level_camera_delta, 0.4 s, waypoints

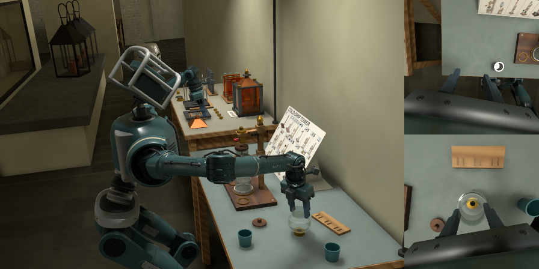R 295 804 1313, 13 98 11, 64 0 -77, 53. L -30 628 1997, 25 97 1, 0 1 -100, 52. Base. Camera 897, -2 35 94, 100 7 0

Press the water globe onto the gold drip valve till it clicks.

R497472505500500500490 L500500500500499500500 B500500500
